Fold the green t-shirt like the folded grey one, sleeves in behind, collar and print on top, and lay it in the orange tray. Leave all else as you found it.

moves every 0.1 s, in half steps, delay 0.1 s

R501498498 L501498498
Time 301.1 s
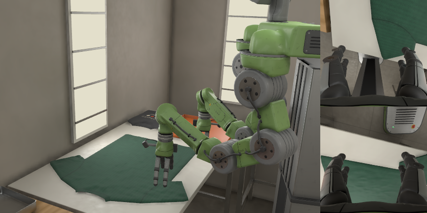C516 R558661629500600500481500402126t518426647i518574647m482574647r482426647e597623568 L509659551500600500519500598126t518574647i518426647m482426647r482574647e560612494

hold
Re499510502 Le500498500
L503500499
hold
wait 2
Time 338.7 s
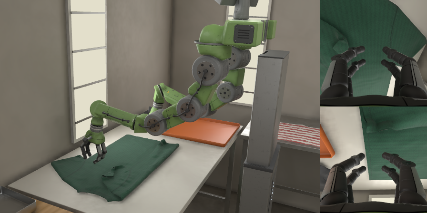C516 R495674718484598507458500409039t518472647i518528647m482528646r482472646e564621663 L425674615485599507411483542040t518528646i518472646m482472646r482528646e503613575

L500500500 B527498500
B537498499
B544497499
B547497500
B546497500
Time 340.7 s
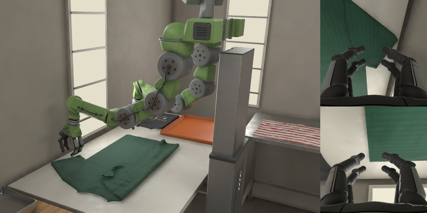C516 R464674735484598508457500409039t518472647i518528647m482528646r482472646e533621681 L393674633485599507411483542040t518528646i518472646m482472646r482528646e472613592

hold
R500498500e497504503 L500498500e497504503
Re497510503 Le497510501
Re497516503 Le497516501
Re494518504 Le497518503
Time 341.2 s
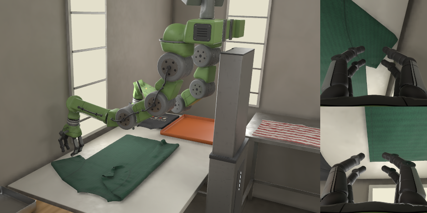C516 R464674735484599507457500410039t518472647i518528647m482528646r482472646e533622681 L393674633485599507411483542040t518528646i518472646m482472646r482528646e472614593

Re494520504 Le495522502
R501496498e491522505 L501496498e494522504
Re491522505 Le492520503
Re491518505 Le494518504
Re493516506 Le494516504
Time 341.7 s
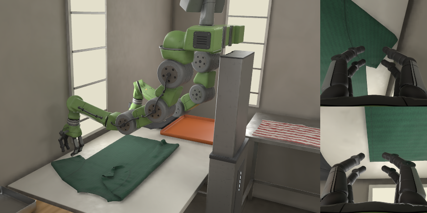C516 R464674735484598508457500410039t518472647i518528647m482528646r482472646e532627682 L393674633484599507411483542040t518528646i518472646m482472646r482528646e471620593

Re493514506 Le494514504
Re493512506 Le494512504
Re494510504 Le494508504
Re494508504 Le495506502
Re494506504 Le495506502
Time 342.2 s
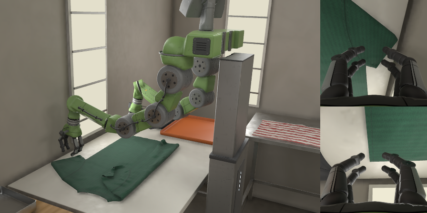C516 R464674735484598508457500409039t518472647i518528647m482528646r482472646e531631682 L393673633485599507411483542040t518528646i518472646m482472646r482528646e471624593

Re494504504 Le495506502
Re495504502 Le495504502
Re495504502 Le495502502
Re495502502 Le497502503
Re497502503 Le497502503
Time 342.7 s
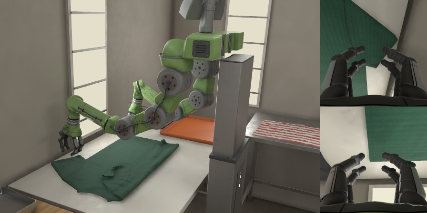C516 R464674735484599507457500410039t518472647i518528647m482528646r482472646e531633683 L393673633485599507411483542040t518528646i518472646m482472646r482528646e471626593

Re496510505 Le497508503
hold
hold
hold
hold
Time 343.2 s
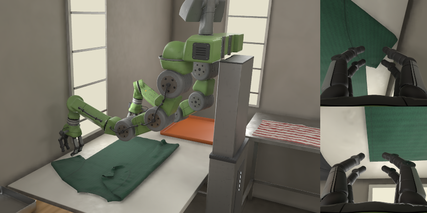C516 R464673735484598508457500410039t518472647i518528647m482528646r482472646e530634683 L393673633484599507411483542040t518528646i518472646m482472646r482528646e470627593

hold
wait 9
R501502498 L501502498
R501514498e497516501 L501514498e497514501
R501532498e497532501 L503532499e497532501
R503544499e499544502 L503544499e499544502
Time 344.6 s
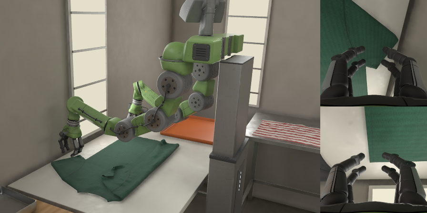C516 R464676735484598508457500409039t518472647i518528647m482528646r482472646e530636683 L393676633485599507411483542040t518528646i518472646m482472646r482528646e470628593

R501546498e499544502 L501544498e497544501
R501538498e497542501 L501538498e497540501
R501524498e497530503 L501524498e497528501
R503506499
hold
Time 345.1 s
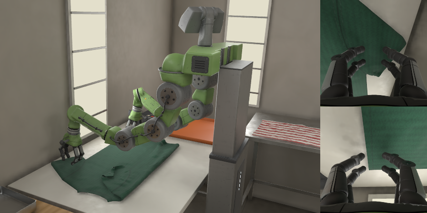C516 R464686735484598507457500410039t518472647i518528647m482528646r482472646e530646683 L393686633485599507411483542040t518528646i518472646m482472646r482528646e470639593

hold
hold
hold
R491500500 L496500500499500497500
R480498500499500497500 L488500503498500495500
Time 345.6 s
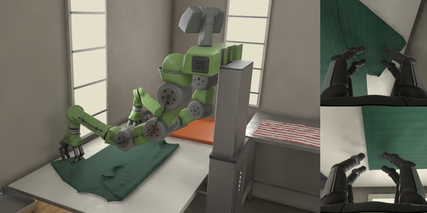C516 R464686735484598507457500410039t518472647i518528647m482528646r482472646e530646683 L393686633485599507411483542040t518528646i518472646m482472646r482528646e470639593

R474500499 L480500506498500495500
R471500502497500497500 L477500507496500494500
R468500503497500497500 L475502506497500492500
R468500503497500497500 L475502506497500492500
R469504501500500496500 L477502507495500491500
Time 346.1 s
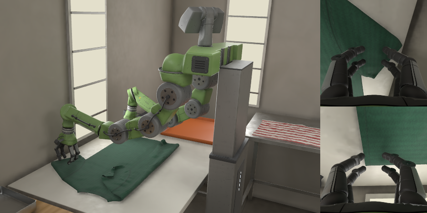C516 R456686736488599505457500410039t518472647i518528647m482528646r482472646e524643686 L387686635492600504410491543040t518528646i518472646m482472646r482528646e463632597

R471504502500500496500 L480502506495500491500
R474506504499500497500 L481506507497500492500
R479508503499500497500 L485510504498500495500
R482510501499500497500 L488512503497500497500
R487510500498500499500 L493512501499500497500
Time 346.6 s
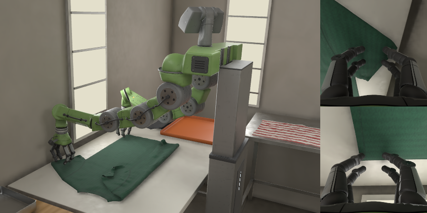C516 R449688737492600504457500410039t518472647i518528647m482528646r482472646e517639689 L382689636499600501410499543040t518528646i518472646m482472646r482528646e453620601

R494508499
L503500499500500500500
hold
hold
L506500496
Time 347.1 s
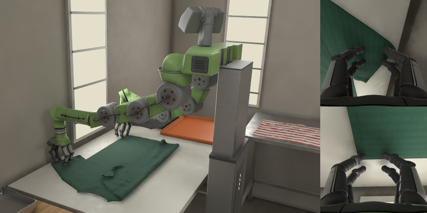C516 R447690737492600503457500410039t518472647i518528647m482528646r482472646e515638690 L381690637500600500410500543040t518528646i518472646m482472646r482528646e449615603

hold
R503500499 L504500495
R503502499 L503502497
R503504499 L505504498
R501504498 L505504498
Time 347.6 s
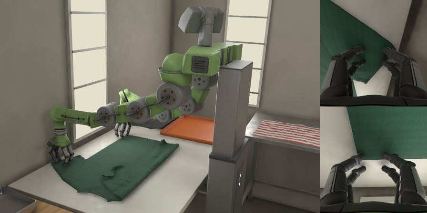C516 R447690737492600503457500410039t518472647i518528647m482528646r482472646e515638690 L381691637500600500410500543040t518528646i518472646m482472646r482528646e449615603

hold
R501502498
L503502497
R501504498
Lr500500501
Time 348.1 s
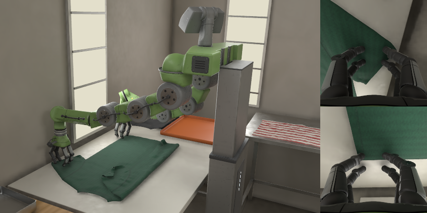C516 R447691737492600504457500410039t518472647i518528647m482528646r482472646e515638690 L381691637500600500410500543040t518528646i518472646m482472646r482528646e449614603

Rt500499500 L503504497
Ri500501500
Li500500501
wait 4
Lm500499501r500501501
Li500501500m500500501r500500501
R501504498t500504500i500496500m500496500r500505500 L506504496t500496500i500506500m500505500r500495500
R500504496 L509504495r500494500
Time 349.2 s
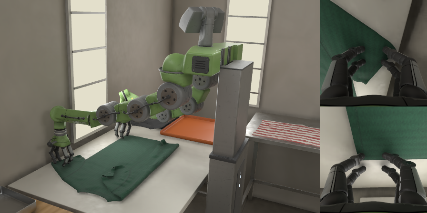C516 R447691737492600504457500410039t518472646i518528646m482528646r482472646e515638690 L381691637500600500410500543040t518528646i518472647m482472647r482527647e449614603

R499504493t500504500i500495500m500496500 L510504493t500496501m500506500
R499504493t500504500i500495500m500496500r500504500 L510504493t500496500i500506500m500505500r500494500
R501506494t500504500i500496500m500496500r500504500 L510504493t500495500i500506500m500505500r500495500
R501506494t500504500i500496500m500496500r500504500 L511504494t500494500i500505500m500505500r500495500
R499504493t500504500i500496500m500496500r500504500 Lt500495500i500506500m500505500r500495500
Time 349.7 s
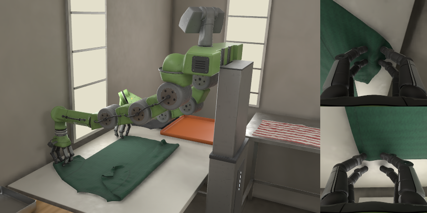C516 R447691736492600504457500410028t518478646i518522646m482522646r482478646e514638690 L382691636500600500410500543026t518522647i518480647m482479647r482520647e450617602

R499506493i500496500m500496500r500504500 L509506495t500495500i500505500m500505500r500495500
R499506493t500503500i500496500m500496500r500504500 L509506495t500495500i500505500m500505500r500495500
R500506491t500503500i500496500m500496500r500504500 L510504493t500495500i500505500m500505500r500495500
R500506491t500503501i500496501m500496501r500504501 L510504493t500495500i500505500m500505500r500496500
R500504491t500503501i500496501m500496501r500504501 L509504495t500495500i500505500m500505500r500496500
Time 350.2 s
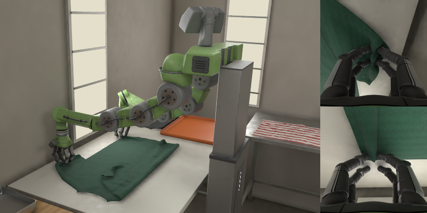C516 R446691735492600504457500410018t518483646i518517646m482517646r482484646e514638689 L383691636500600500410500543011t518513647i518487647m482486646r482513646e452620601

Rt500503501i500496500m500496500r500505500 L509506495t500495500i500505500m500505500r500496500
R499506493t500504500i500495500m500494499r500506499 L509506495t500495500i500505500m500505500r500496500
Rt500504500i500495500m500494499r500506499 Lt500495500i500505500m500505500r500495500
Rt500504500i500495500m500495500r500506500 L506506496t500494500i500506500m500506500
Rt500504500i500495500m500496500r500505500 Lt500498499i500507499m500506499r500494499
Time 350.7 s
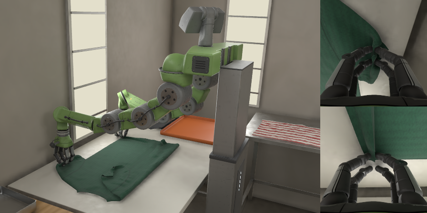C516 R445691734492600504457500410007t518488646i518511647m482510646r482491646e514638689 L384691635499600500410499543002t518509648i518491647m482491647r482510647e454622601

Rt500504500i500494500m500496500r500505500 Li500502499m500508499r500498499
Rt500505500m500495500r500506500 Lt500488495i500514494m500514494r500486494
Rt500503500i500499499m500494500 Lt500475487i500531481m500530481r500469482
R503508497t500500499i500499499m500493499 L503506497t500465477i500544466m500543466r500455466
Rt500503499i500494498m500495498r500506498 Lt500463474i500547461m500545462r500452462
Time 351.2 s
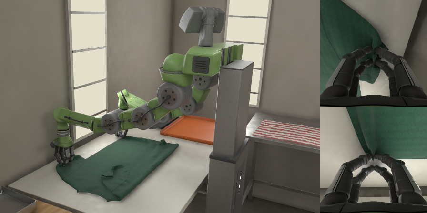C516 R445691734492600504457500410002t518491647i518509648m482508648r482495648e514638689 L385691635500600500410499543001t518508648i518491648m482493648r482510648e454622600

Rt500516493i500475488m500477487r500525486
Rt500528484i500461474m500462472r500540470 Lt500464475i500547462r500453463
Rt500534477i500454463m500455461r500547459
R503506499r500546460
Rm500456463
R503504499 L503500497500500500500
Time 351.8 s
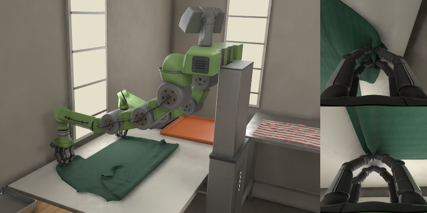C516 R445691734492600504457500410000t518492646i518508647m482505647r482496648e514638689 L385691635500600500410500543000t518507647i518491648m482493647r482510647e454622600

R503498499 L506492496501500503500
R505494498 L507484494502500505500
R507490499 L509478495502500505500
R507486499502500501500 L510474493504500506500
R508484497 L512472492504500506500
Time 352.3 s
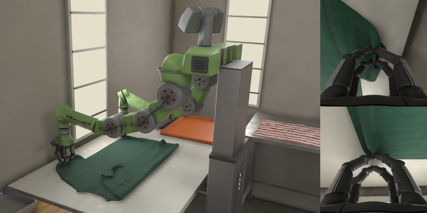C516 R446690734492600504457500410000t518492646i518508647m482505647r482496648e515639689 L386688635497600501410496543000t518507647i518491648m482493647r482510647e457626599

R509484495 L513472491504500506500
R508482497 L515470491504498506500
R508484497 L516470490503498508500
R509484495501500503500 L518470490503500508500
R511482494 L520468489503500508500
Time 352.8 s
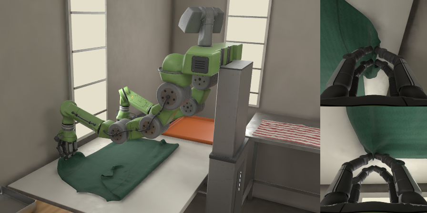C516 R447686733491600504457500410000t518492646i518508647m482505647r482496648e516638688 L389680633489599505410488542000t518507647i518491647m482493647r482510647e463631596

R514480493503500503500 L524466487503500508500
R516480494502500505500 L527464484503500508500
R519480491502500505500 L533464482503500508500
R519480491502500505500 L537462482505500509500
R522480490502500505500 L540464479505500509500
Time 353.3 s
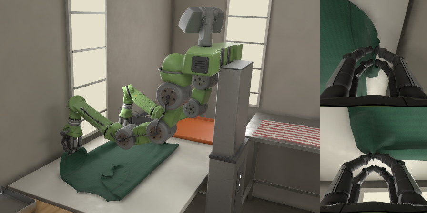C516 R451681732487599506457500410000t518492646i518508647m482505647r482496648e520640686 L395671629481598508411480541000t518507647i518492647m482494647r482510647e471636592

R525482489504500506500 L541466477505500509500
R525484489504500506500 L543470478503500508500
R525486489504500506500 L544474476503500508500
R525486489504500506500 L546476477504500506500
R526488488503500508500 L546480477504500506500
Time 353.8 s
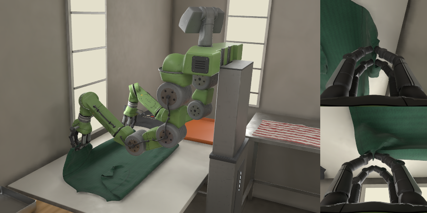C516 R457677729481598509457500410000t518492646i518508647m482505647r482496648e526644682 L406663624473596512413470541000t518507647i518492647m482494647r482510647e482641587

R526488486503500508500 L548482476504500506500
R528492487503500508500 L548484476503500508500m500544464
R528494487504500506500 L547488475503500508500
R527496488504500506500 L546494477502500505500
R525498489504500506500 L546500477503500503500
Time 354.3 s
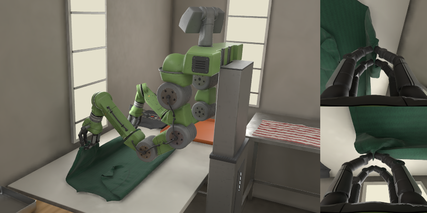C516 R464674726474596512457500410000t518492646i518508647m482505647r482496648e534648677 L418659618466593515416463539000t518507648i518492647m482494647r482510647e494645580

R524502491504500506500 L545504479
R523502489502500505500 L543506478502500501500
R523502489502500505500 L540508479501500503500
R522502490504500506500 L540510479
R522504490503500508500 L540512481
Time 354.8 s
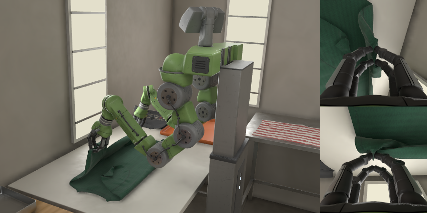C516 R469675724469594515457500410000t518492646i518508647m482505647r482496648e542651672 L429660612464592517417460539000t518507648i518492647m482494647r482510647e506648574

R522504490503500508500 L538512480500500500500
R522506490504500506500 L535516481
R520508489504500506500 L534520483
R519512491504500506500 L533524485500500500500
R518512490503500508500 L533526485
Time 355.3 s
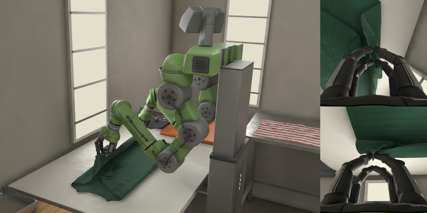C516 R474676722463591518457500410000t518492646i518508647m482505647r482496648e549655667 L439665608464592517417460539000t518507648i518492647m482494647r482510647e517651569

R517512492503500508500 L531528486
R517512492504500506500 L528530487
R515512491504500506500 L523528489
R515512491502500505500 L520526489
R511512494502500505500 L520526489499500497500
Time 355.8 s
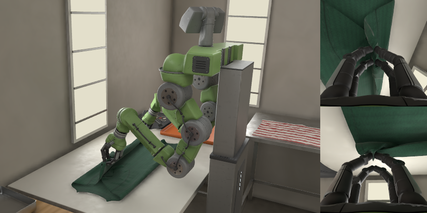C516 R478680720457588520457500410000t518492646i518508647m482505647r482496648e556657661 L446672604463592517417460539000t518507648i518492647m482494647r482510647e527654564

R511512494 L519526491
R511512494503500503500 L517526492
R511512496502500505500 L514526493498500499500
R511512496 L512526492
R508512497503500503500 L511524494499500497500
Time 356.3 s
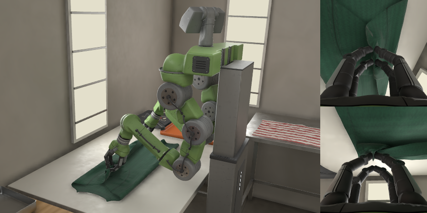C516 R481683719454586522457500410000t518492646i518508647m482505647r482496648e561658657 L450679603465592516416462539000t518507648i518492647m482494647r482510647e533655561

R506512496503500503500 L511522496
R506512496 L509522495
R506506496 L508514497
L505506498
hold
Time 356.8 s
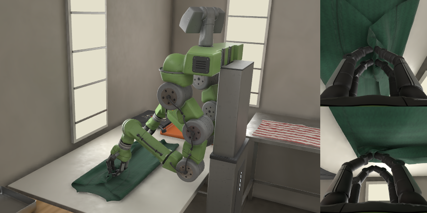C516 R482686718453585522457500410000t518492646i518508647m482505647r482496648e564659654 L452684602466593516416463539000t518507648i518492647m482494647r482510647e537655559

R500500500 L500500500
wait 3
R500500500 L500500500
hold
hold
L501500498
hold
hold
Rt500532478
Rt500526483i500461472m500463472r500538470 Lt500471481i500540471m500537472r500459471
Rt500506494i500485490m500488490r500512489 Lt500492493i500515490m500513491r500484490
Rt500485500i500512499m500516499r500483498 Lt500515498i500488498m500486499r500511498
Rt500480501i500521500m500523500r500476500 Lt500520499i500480500m500479500r500518499
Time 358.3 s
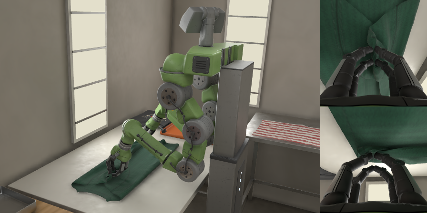C516 R482686718453585522457500410000t518491646i518508646m482505646r482496647e564659654 L452685602466593516416463539000t519508647i518492647m482493646r482510647e537655559

Rt500479501i500525501 Lt500522500i500475501m500475501r500522500
Rt500490500i500515501 Lt500511501i500485501m500485501r500514501
Rt500498500i500505500 Lt500502500i500495500m500495500r500505500
Rt500499501 Lr500499500
Rt500504500i500493499m500492499r500509498
